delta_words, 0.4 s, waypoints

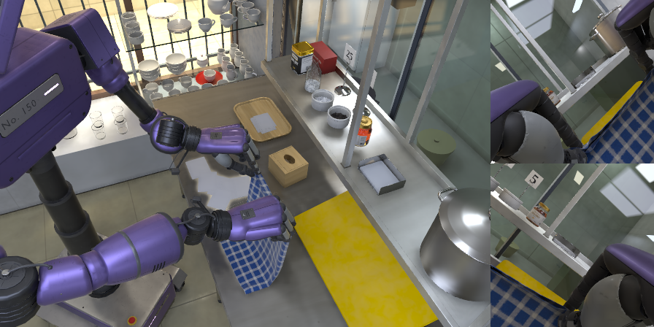R 118 1129 766, 54 83 13, 79 -56 24, 0, tips 27 67 219, 29 93 221, 11 79 110, -17 75 98, -38 73 89. L 19 1124 1024, 56 83 2, -83 55 3, 0, tips 27 -65 218, 29 -91 220, 11 -79 109, -18 -75 98, -39 -73 89. Camera 1476, -1 73 69, 100 1 0

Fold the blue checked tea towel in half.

R right 50 down 40 away 20 ccw 2 tipleft 1t501516495i502484495m500500500r500501499l501499501 L right 50 down 40 away 20 tipright 3 open 1t501485496i503514496m500500500r500500499l501500500
